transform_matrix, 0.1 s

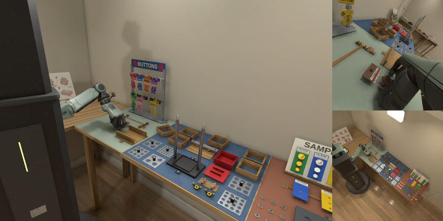R 174 -476 15, 2 -7 -100, -97 -24 0, 23, tips 23 27 129, 22 85 130, 8 53 81, -14 50 73. Base. Camera -827 -32 552, 72 -60 -36, -63 -78 4
matrix: 0.240 -0.971 0.020 0.174 -0.968 -0.241 -0.073 -0.476 0.076 -0.001 -0.997 0.015; gripper: 0.023; thumb: 0.023 0.027 0.129; index: 0.022 0.085 0.130; middle: 0.008 0.053 0.081; ring: -0.014 0.050 0.073
base: 0.000 0.000 0.000

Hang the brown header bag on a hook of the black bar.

matrix: 0.238 -0.970 0.041 0.175 -0.955 -0.241 -0.174 -0.478 0.179 0.002 -0.984 0.023; gripper: 0.007; thumb: 0.023 0.031 0.128; index: 0.023 0.081 0.129; middle: 0.008 0.053 0.080; ring: -0.014 0.051 0.071
